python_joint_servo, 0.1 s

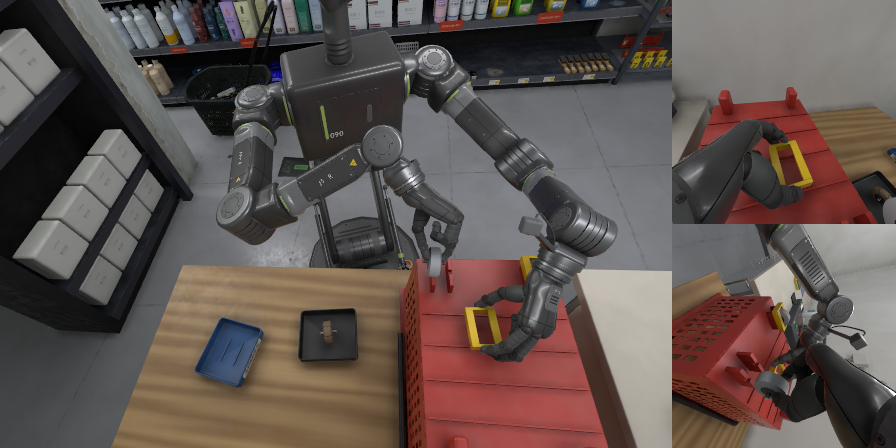R joints 89 11 -66 102 47 -85 -1, 514 68 341, 60 -23 -77, 35 94 -1, 6, tips 15 32 124, 16 61 125, 6 45 63, -10 42 56, -22 41 51. L joints 69 27 -35 69 75 -72 25, 640 121 276, -13 -63 -77, -98 21 0, 65, tips 14 -8 125, 24 -88 125, 6 -88 126, -11 -43 56, -22 -42 51. Torso joints 276. Base. Camera 812 -104 908, -59 1 -80, 19 97 -13
right.servo_j([1.556, 0.192, -1.151, 1.780, 0.820, -1.475, -0.011])
right.gripper.move(0.006)
right.move_thumb(0.015, 0.032, 0.124)
right.move_index(0.016, 0.061, 0.125)
right.move_middle(0.006, 0.045, 0.063)
right.move_ring(-0.010, 0.042, 0.056)
right.move_little(-0.022, 0.041, 0.051)
left.servo_j([1.199, 0.464, -0.607, 1.211, 1.309, -1.257, 0.441])
left.gripper.move(0.065)
left.move_thumb(0.014, -0.008, 0.125)
left.move_index(0.024, -0.088, 0.125)
left.move_middle(0.006, -0.088, 0.126)
left.move_ring(-0.011, -0.043, 0.056)
left.move_little(-0.022, -0.042, 0.051)
torso.move(0.276)
base.move(0.000, 0.000, 0.000)

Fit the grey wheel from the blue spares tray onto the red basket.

right.servo_j([1.540, 0.155, -1.160, 1.735, 0.823, -1.404, -0.071])
right.gripper.move(0.000)
right.move_thumb(0.021, 0.073, 0.101)
right.move_index(0.025, 0.020, 0.100)
right.move_little(-0.021, 0.041, 0.051)
left.servo_j([1.199, 0.464, -0.608, 1.212, 1.309, -1.257, 0.442])
left.gripper.move(0.050)
left.move_thumb(0.018, -0.057, 0.111)
left.move_index(0.023, -0.062, 0.122)
left.move_middle(0.005, -0.063, 0.120)
